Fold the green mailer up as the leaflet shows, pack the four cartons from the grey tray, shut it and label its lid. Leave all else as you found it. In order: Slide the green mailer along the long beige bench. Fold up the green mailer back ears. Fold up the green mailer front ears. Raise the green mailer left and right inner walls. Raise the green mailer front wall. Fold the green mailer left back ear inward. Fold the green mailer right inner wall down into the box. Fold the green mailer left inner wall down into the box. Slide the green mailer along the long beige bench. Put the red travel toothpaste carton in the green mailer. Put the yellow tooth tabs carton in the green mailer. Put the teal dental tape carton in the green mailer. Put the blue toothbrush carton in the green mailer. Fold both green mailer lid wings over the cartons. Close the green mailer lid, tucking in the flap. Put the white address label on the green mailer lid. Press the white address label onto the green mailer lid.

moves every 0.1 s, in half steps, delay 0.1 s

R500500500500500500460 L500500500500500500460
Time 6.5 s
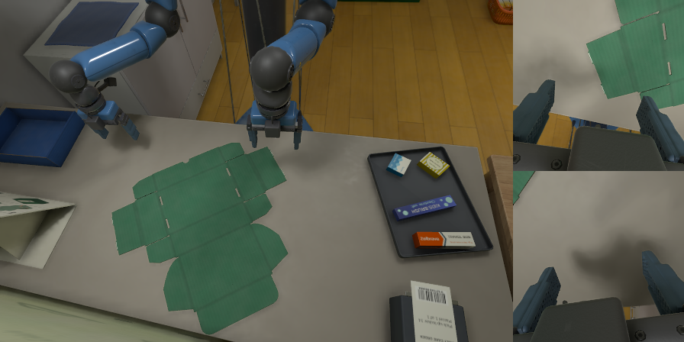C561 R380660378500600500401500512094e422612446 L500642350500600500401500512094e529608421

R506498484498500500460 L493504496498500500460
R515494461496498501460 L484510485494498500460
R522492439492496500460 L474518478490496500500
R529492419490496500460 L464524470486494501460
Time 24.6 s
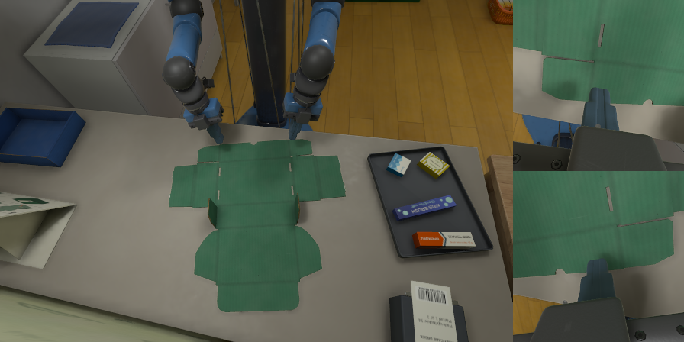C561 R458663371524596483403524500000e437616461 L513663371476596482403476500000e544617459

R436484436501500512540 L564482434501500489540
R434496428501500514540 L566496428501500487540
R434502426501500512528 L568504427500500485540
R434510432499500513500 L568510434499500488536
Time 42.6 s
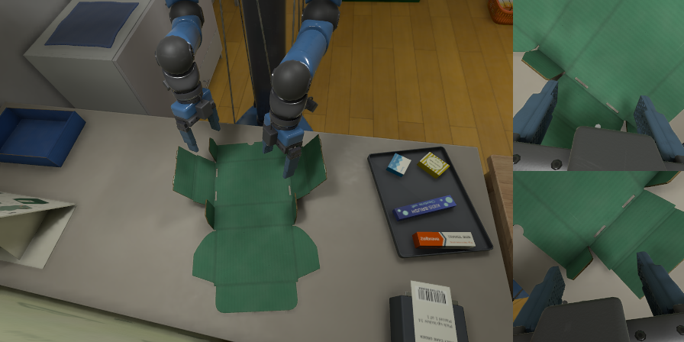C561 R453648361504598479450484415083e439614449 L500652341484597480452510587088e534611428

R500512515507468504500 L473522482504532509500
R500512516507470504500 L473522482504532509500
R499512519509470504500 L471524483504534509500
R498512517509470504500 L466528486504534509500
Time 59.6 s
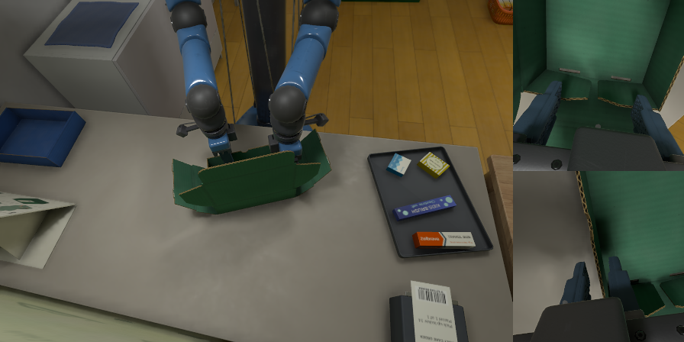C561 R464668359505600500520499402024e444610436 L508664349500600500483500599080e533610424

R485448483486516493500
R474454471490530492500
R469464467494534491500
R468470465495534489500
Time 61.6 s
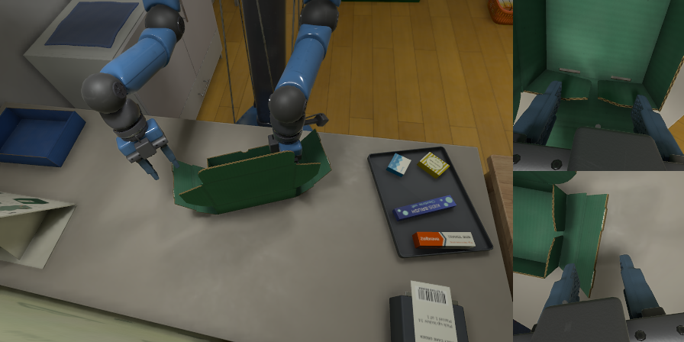C561 R429645336518596480414506450047e430605425 L508664349500600500483500599080e533610424

R464514480512534489500
R467526482513532493500
R478548485516522496500
R494564491516510500500
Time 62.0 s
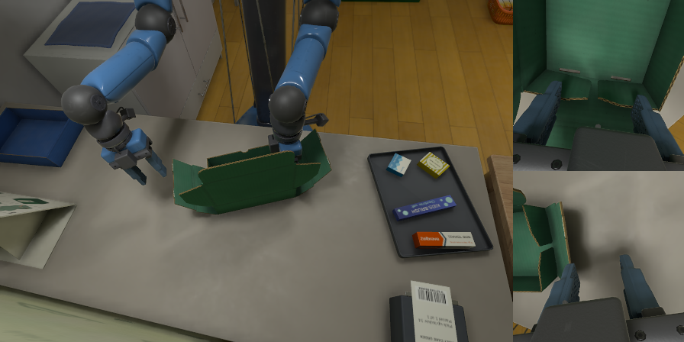C561 R421648333521596483405516475047e426601420 L508664349500600500483500599080e533610424

R518546500511502501500
R538518503504500499507
R542506504502500491500
R542504504504500484500
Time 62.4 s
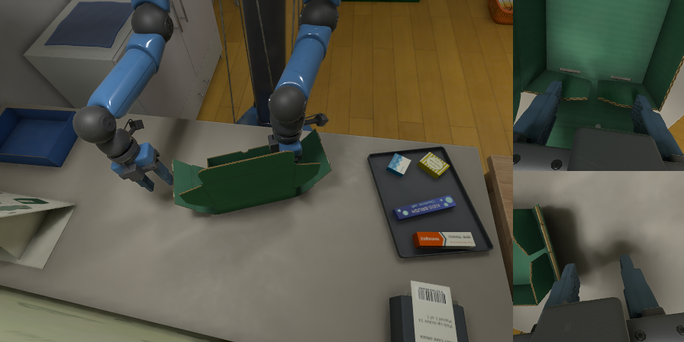C561 R424657333521597490404519481047e426599417 L508664349500600500483500599080e533610424

R542506504505500480500
R542508504505500478500
R553518507506500474500
R566532510507498471500
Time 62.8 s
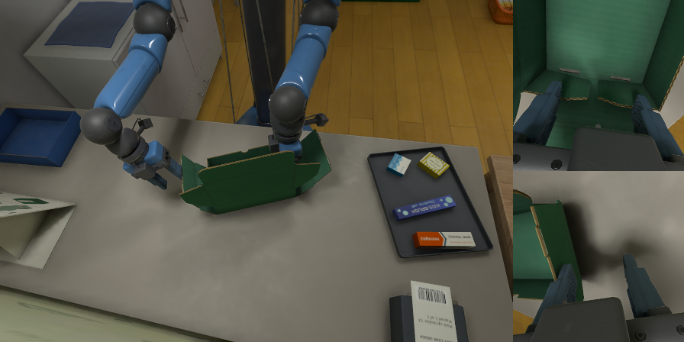C561 R432657334532594492407531482054e427599417 L508664349500600500483500599080e533610424

R567536512505498480500
R557520506501500489500
R544512503
R536514503499500502500
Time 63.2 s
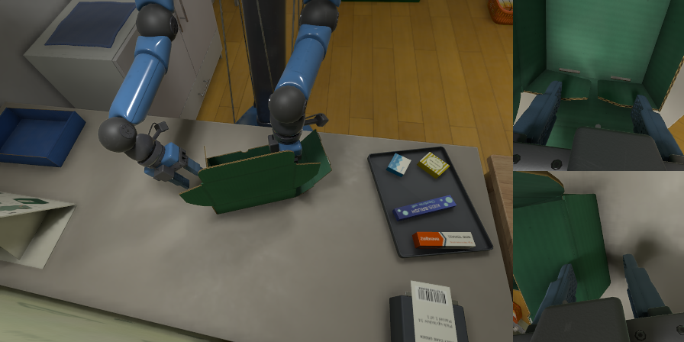C561 R446661337549587496414548483054e429600418 L508664349500600500483500599080e533610424

R532514502498500509500 L500524500
R532514502499500511500
R521512501
R510510498
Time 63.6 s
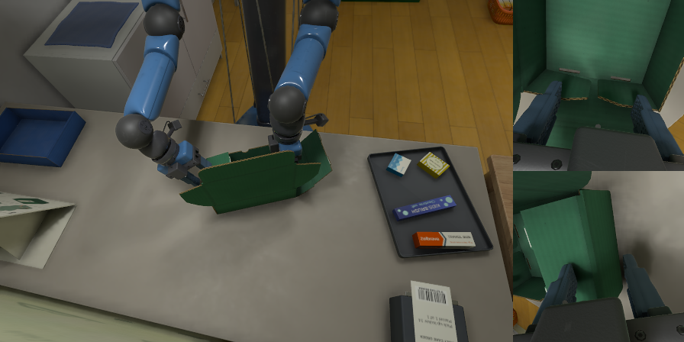C561 R453663339545589494412543482054e433602421 L508664349501600500483500599080e532610424

R501508496500500502500
hold
hold
R515510492490506509500
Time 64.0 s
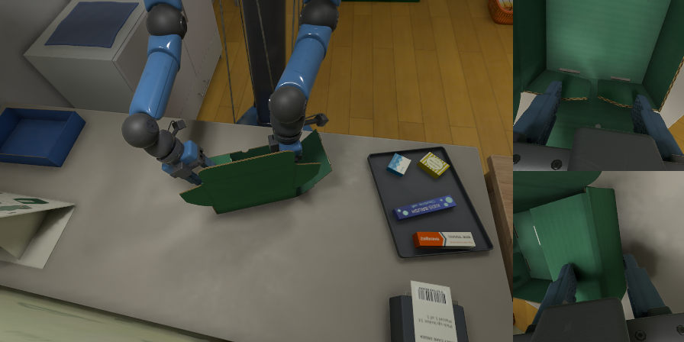C561 R454664339544590494411543482054e433603421 L508664349500600500483500599080e532610424

R528516487477510516500
R525524485470510520500
R514528482468508522496
R505530480468506522500
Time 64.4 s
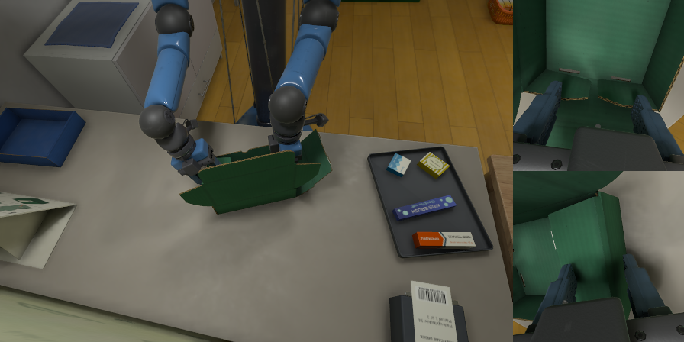C561 R458666338535591479407531482054e437607429 L508664349500600500483500599080e532610424

R501528479468506522486
R499524480468506520500
R501520479469504518490
R501520481470502512500
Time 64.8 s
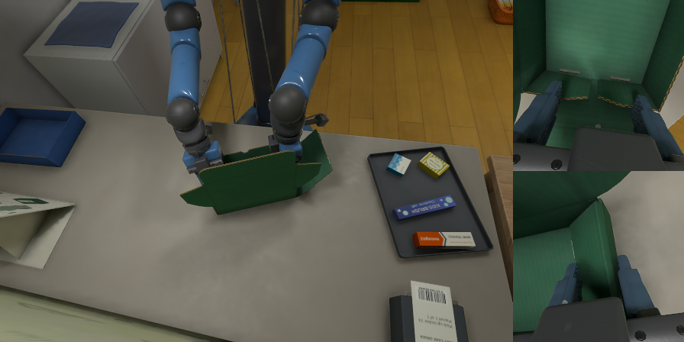C561 R458671334518588456402511481041e439611439 L508664349500600500483500599080e532610424

R497520480471500507490
R492516485483500504490
R492514492496500501490
R488508493500500500490
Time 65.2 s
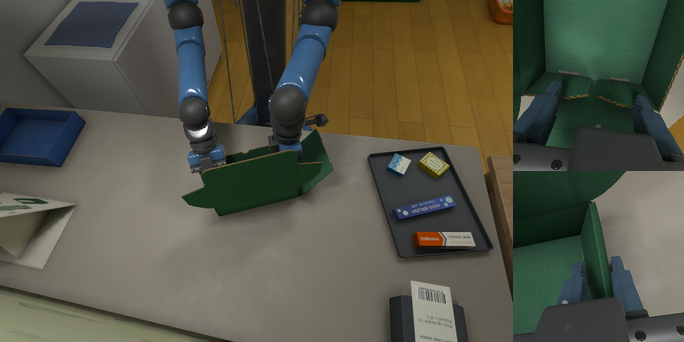C561 R457673331512579439402500480029e440613444 L508664349500600501483500599080e532610423

R490506494500502500490
R488504493500502502489
R486504493
R486504493
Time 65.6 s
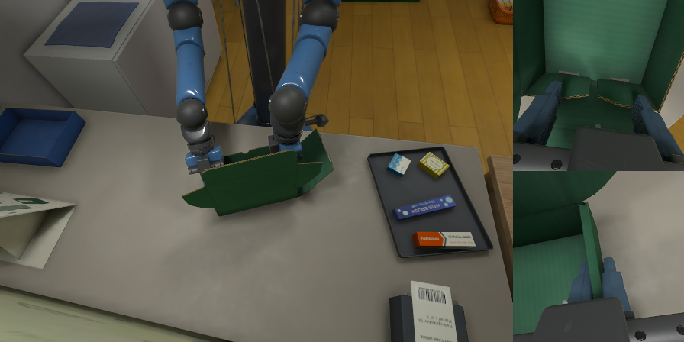C561 R456674331513578439402500480013e439613444 L508664349500600501483499599080e532610424

R486504493500502500497
R490504494
R494508493498502500496
R496514493496502501509
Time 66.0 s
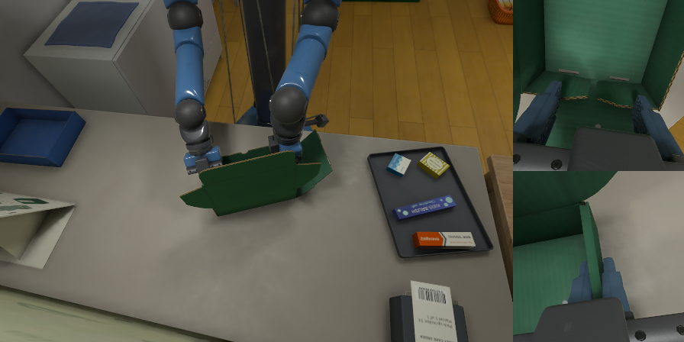C561 R455674331513578439402500480013e439613444 L507664348500600500483500599080e532610423

R495520495494502500500
R495526495493502498500
R495530495494502500500
R493532498498502500500
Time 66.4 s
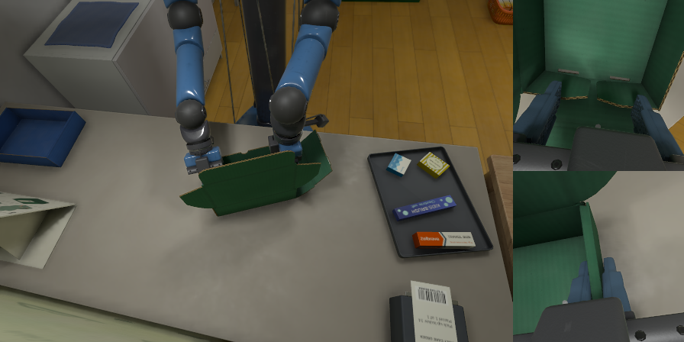C561 R455674330513575436402500480014e439613445 L507664348500600500483500599080e532609423

R494534500498502499500
R494536500
R496538499
R496536499498500500507
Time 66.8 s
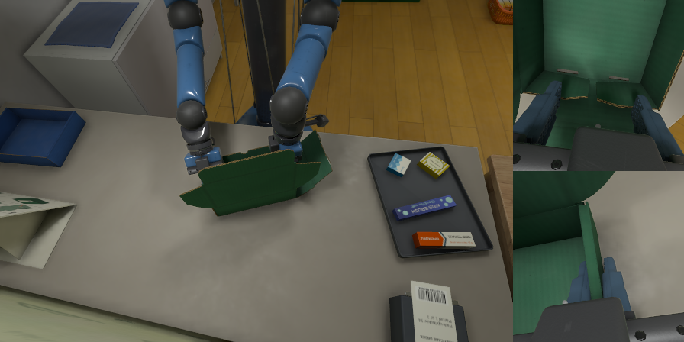C561 R455675330513575435402500480014e439613445 L507664349499600501483499599080e532609423

hold
hold
hold
L503524503
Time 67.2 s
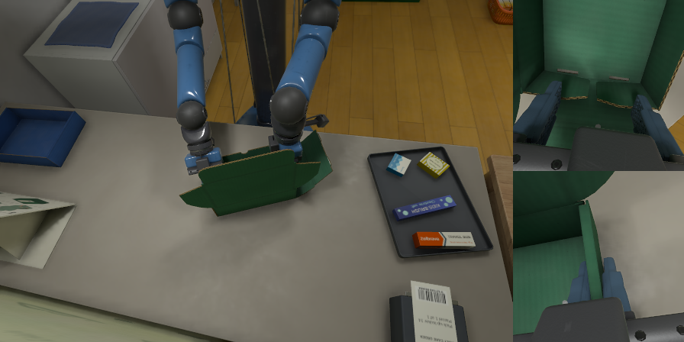C561 R455675330513575435402500480014e439613445 L507664349499600501483499599080e532609423

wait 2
R496530499498502499510 L503498503502498500500
R495526497500500500507 L505472505502494500460
R498514492504498501500 L508448500496484501500
R499502488511498501500 L511442501490474502500
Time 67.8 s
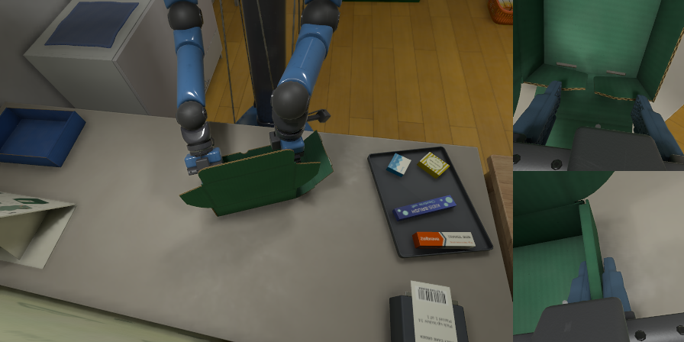C561 R455675330513576436402500480014e439614445 L508660350499600501479499598081e533610424

R499498494519498503500 L513456503488468503500
R498498509529500507500 L517470504486468503500
R498500517533500508500 L518478508487468505500
R499500519533500508500 L518480508487468505500
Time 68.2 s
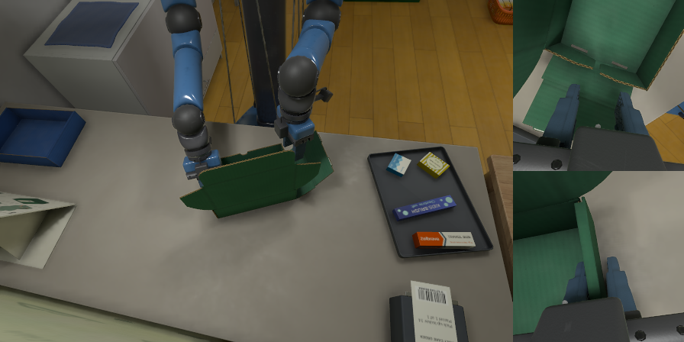C561 R454676330510587451402500479021e439612439 L512651350497600491457507590040e535612429

R497502519533500506500 L518482506486468503500
R495504520534500506500 L520484505486468503500
R494502518535500508500 L520486505487466505500
R496500516533500508490 L522488505489466507500
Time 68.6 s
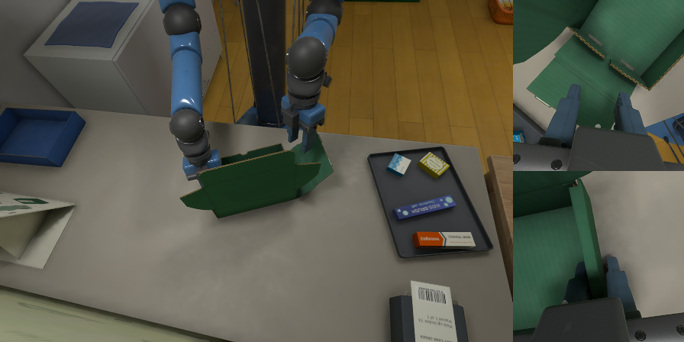C561 R453676335506597475402500479021e441607430 L516646352497598480435514575040e537614436

R499500511520500505500 L524492506491468506500
L526494506494466508500
L529498507498466509500
L529500507499466511500
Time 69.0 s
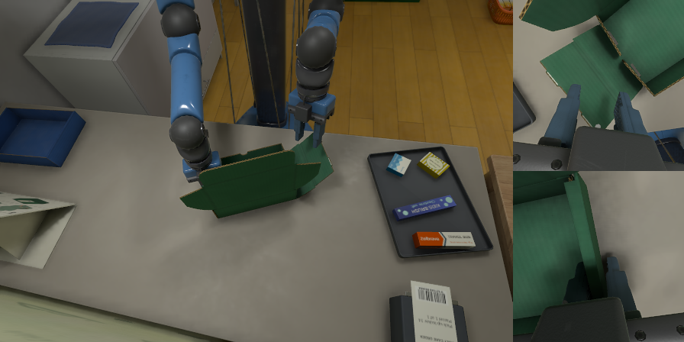C561 R453676337503599487402500479021e442604423 L521645353498596474419514557040e540615441

R500502500 L529504507500466510500
R500504500 L530506505503468512500
R500506500500500500496 L532506502503468512500
L532506504503468512500
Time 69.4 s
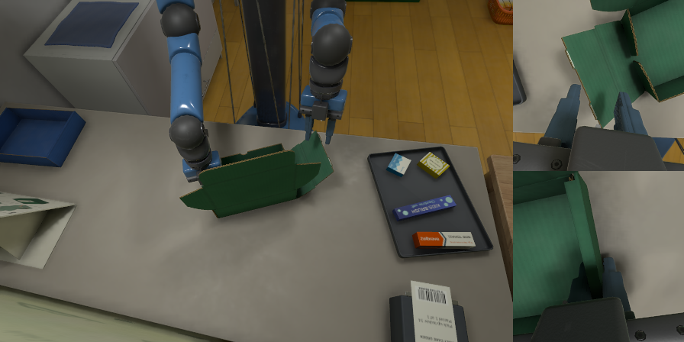C561 R453676337503599487402500478013e442604423 L528645354496596474405505531040e541616444

R500508500 L530506505503466512500
L532508502503466512500
L532508502503468512500
L530508503505468511500
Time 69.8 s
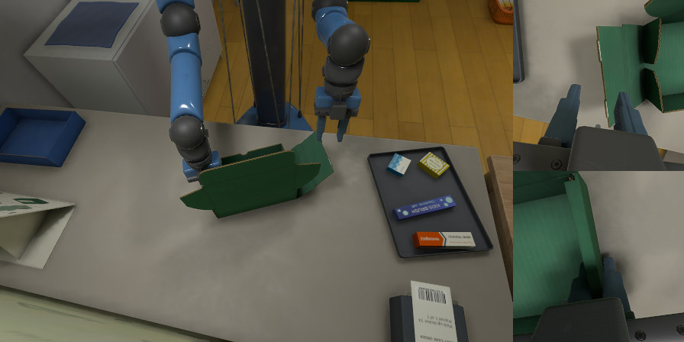C561 R453676337503599487402500478013e442603422 L535646355494596474400496509040e543616445

L530514503505468513500
L527526501507470513500
L519548501512480507500
L504562499514490505500
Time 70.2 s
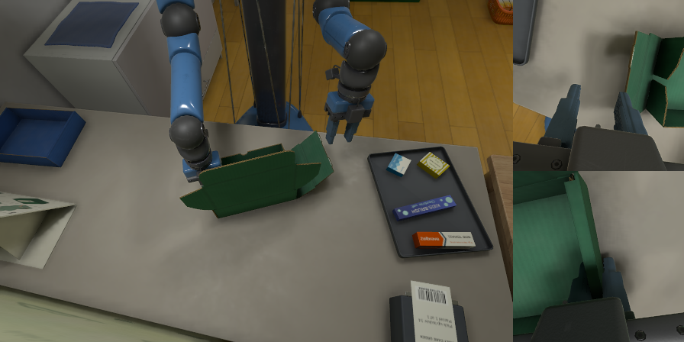C561 R453676337503599487402500478013e442603422 L542651356490597478403486482040e544616446

L482542494509496504500
L465512492505500503514
L465492492500502506500
L469486491495500514500
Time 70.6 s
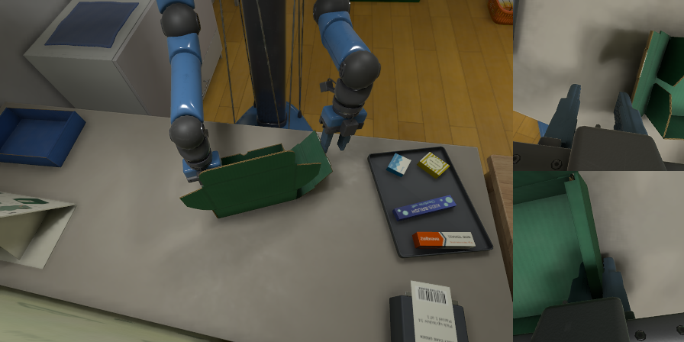C561 R453676337503599487402500478013e442603422 L537658355488598483403484479040e544616443

L456496488494500524500
L439508486494500533500
L432520484494500533500
L429534487495500530500
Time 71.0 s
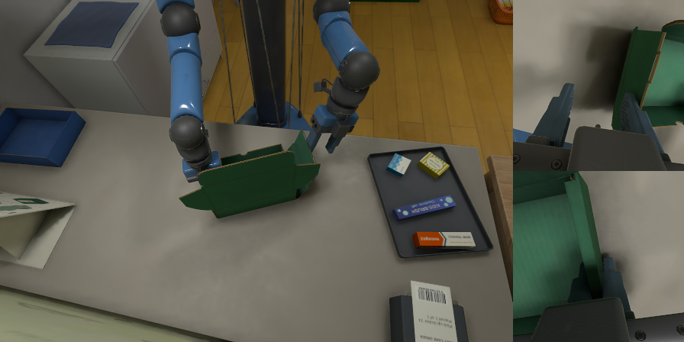C561 R453676336502599486402499479013e442603422 L529657353472594479408468480054e544616444

L433542488497500519500
L440536490500502508500
L445540493
L457524486500500492500
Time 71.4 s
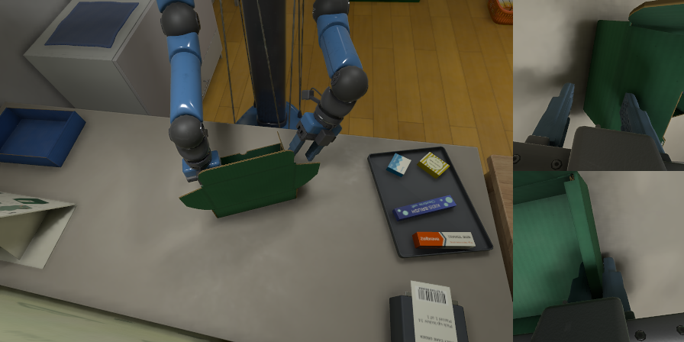C561 R453676337503599487402500478013e442603422 L514661350455586477415451481054e543616444

L469512491501500489500
L472508495501500487500
L483508496
hold
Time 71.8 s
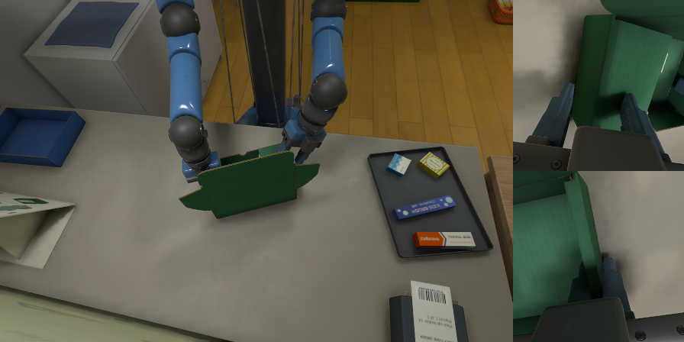C561 R453676336503599486402500478013e442603422 L507664349461589477412457481054e541615441

hold
hold
hold
hold
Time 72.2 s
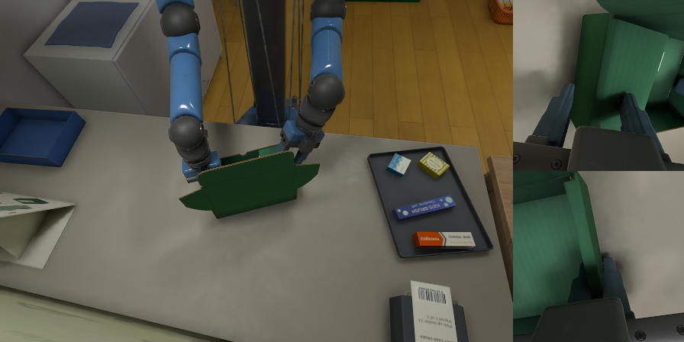C561 R453676336503599486402500478013e442603422 L507664349462590477412457481054e541615441

hold
L489508490493496487500
L481512480483492475500
L484518479480490470500
